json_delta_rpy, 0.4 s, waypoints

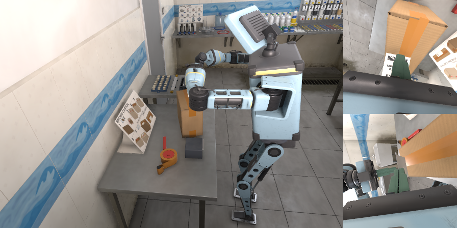R 480 -127 355, 8 87 -49, 20 -50 -84, 0. L 446 -18 324, 14 -30 -94, 91 41 0, 0. Base. Camera 141 1250 1044, 29 -78 -56, -95 -31 -7

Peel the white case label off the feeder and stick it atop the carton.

{"right": {"position": {"x": 1.1, "y": -4.9, "z": -21.5}}, "left": {"position": {"x": 2.7, "y": -7.4, "z": -9.9}, "rotation": {"roll": -0.1, "pitch": 0.0, "yaw": 0.2}}}
